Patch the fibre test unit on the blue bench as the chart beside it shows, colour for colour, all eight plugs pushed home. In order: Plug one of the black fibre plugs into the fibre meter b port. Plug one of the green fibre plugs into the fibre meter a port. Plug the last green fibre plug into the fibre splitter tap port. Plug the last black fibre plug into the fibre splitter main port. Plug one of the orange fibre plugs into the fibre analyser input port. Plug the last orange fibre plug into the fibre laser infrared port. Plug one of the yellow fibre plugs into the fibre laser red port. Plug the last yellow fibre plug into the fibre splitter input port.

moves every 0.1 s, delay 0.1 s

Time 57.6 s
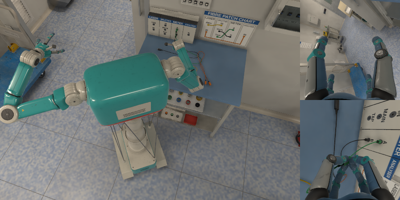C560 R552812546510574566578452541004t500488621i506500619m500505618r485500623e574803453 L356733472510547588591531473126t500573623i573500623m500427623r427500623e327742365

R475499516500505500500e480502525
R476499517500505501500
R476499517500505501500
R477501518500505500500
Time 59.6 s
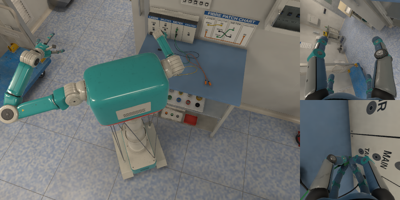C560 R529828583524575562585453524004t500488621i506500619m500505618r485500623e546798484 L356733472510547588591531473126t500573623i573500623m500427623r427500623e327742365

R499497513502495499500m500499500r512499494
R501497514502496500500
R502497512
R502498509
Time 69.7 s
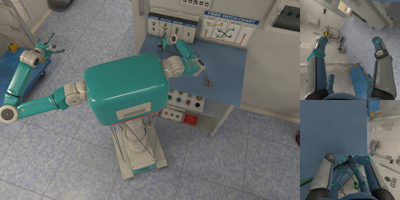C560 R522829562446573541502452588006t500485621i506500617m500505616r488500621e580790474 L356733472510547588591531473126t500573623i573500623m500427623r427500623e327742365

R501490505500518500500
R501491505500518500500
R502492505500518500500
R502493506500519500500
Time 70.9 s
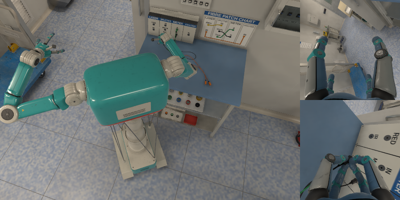C560 R525819571493573568565451558006t500485621i506500617m500505617r488500621e564799475 L356733472510547588591531473126t500573623i573500623m500427623r427500623e327742365

R502493508500518500500
R502493509500518500500
R502495511500517500500
R502496511500516500500
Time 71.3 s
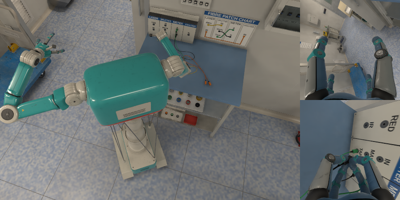C560 R526817575512573567578451539006t500485621i506500617m500505617r488500621e554799480 L356733472510547588591531473126t500573623i573500623m500427623r427500623e327742365

R503497511500514500500
R503499511500510500500e489493512
R503500512500505500500
R504500512500502500500
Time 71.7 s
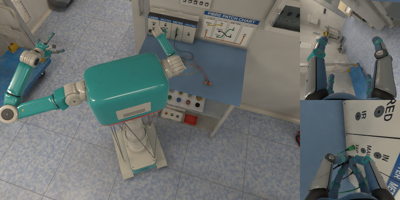C560 R528817580524573564584451524006t500485621i506500617m500505617r488500621e549796486 L356733472510547588591531473126t500573623i573500623m500427623r427500623e327742365

R503500507
hold
hold
hold
R501498507497503501500
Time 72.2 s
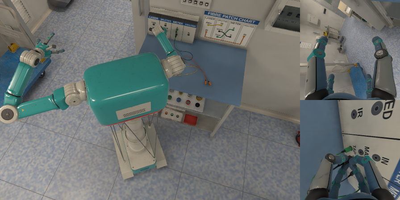C560 R529817583525573564584451523006t500485621i506500617m500505617r488500621e549796487 L356733472510547588591531473126t500573623i573500623m500427623r427500623e327742365

R503497515495506501500
R503497516497505501500
R503499511
R503498508
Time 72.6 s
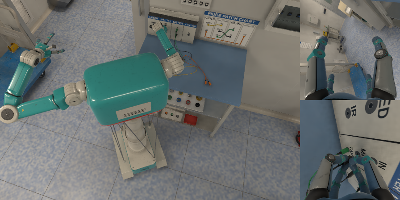C560 R530817588527576559586453520006t500485621i506500617m500505617r488500621e545792492 L356733472510547588591531473126t500573623i573500623m500427623r427500623e327742365

R503498507
R501498506
R501499505
Rt500518490i485500490m500486491r523500484
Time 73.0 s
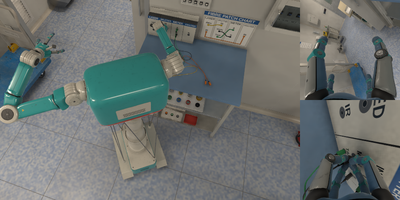C560 R531817591527576559586453520006t500485621i506500617m500505616r488500621e544790494 L356733472510547588591531473126t500573623i573500623m500427623r427500623e327742365

Rt500520488i482500487m500484488r526500481
Rt500522486i480500484m500481485r529500477
Rt500523485i478500483m500480484r531500476
R501499503
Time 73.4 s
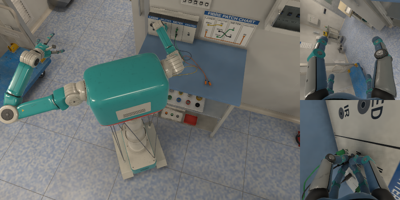C560 R531817591527576559586453520006t500485621i506500617m500504616r488500621e544789494 L356733471510547588591531473126t500573623i573500623m500427623r427500623e327742365

R502500505502499500500
R503501507503499499500
R503501508505500498500
R503502510507500498500
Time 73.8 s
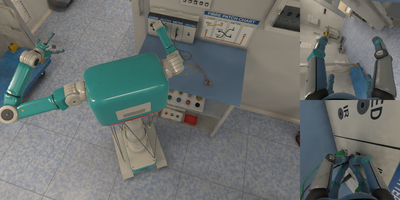C560 R531817592527574561586452520005t500486621i506500617m500504616r487500621e544790494 L356733471510546588591531473126t500573623i573500623m500427623r427500623e327742365

R504502510507500499500
R503502508506500499500
R502501506504500499500
R501500502
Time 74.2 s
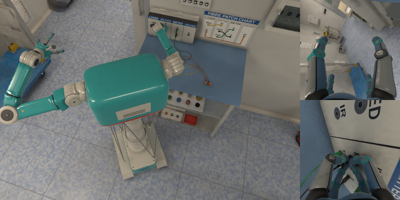C560 R531817593529569567585449516005t500486621i506500617m500504616r487500621e545791492 L356733471510546588591531473126t500573623i573500623m500427623r427500623e327742365

R500500499
R499499496
R499499496
hold
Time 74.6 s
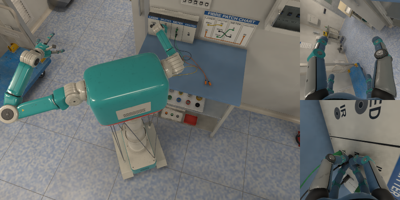C560 R531817592529568567584449515005t500486621i506500617m500504616r488500621e546793491 L356733472510547588591531473126t500573623i573500623m500427623r427500623e327742365

hold
hold
R501500502
R502501506t500517489i483500487m500484488r524500482
R502500506t500506497i494500496m500494496r509500495
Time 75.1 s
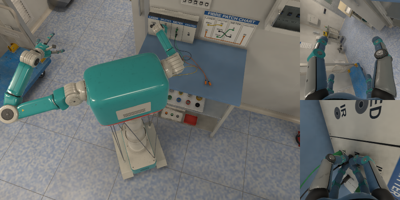C560 R531817592529568567585449515005t500486621i506500617m500504616r488500621e545792491 L356733471510547588591531473126t500573623i573500623m500427623r427500623e327742365

R501500505t500499500i501500500m500501500r499500500
R501500503t500498500i502500500m500502500r498500500
R501499501t500497500i502500500m500503500r498500500
Rt500497500i503500500r498500500
